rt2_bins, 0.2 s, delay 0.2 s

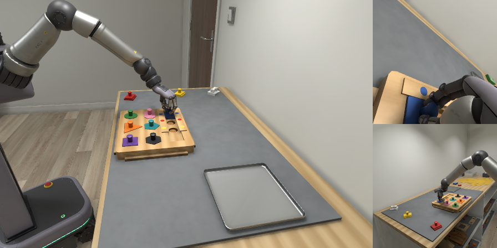R 508 -484 857, 0 -3 -100, 45 -89 3, 10, tips 13 28 104, 20 52 105, 6 50 105, -9 35 50. Base. Camera 8 -1140 1250, 59 65 -48, 75 -66 3

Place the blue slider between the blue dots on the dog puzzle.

0 128 128 130 128 128 128 206 128 124 128 128 131 128 128 132 128 128 128 128 128 128 128
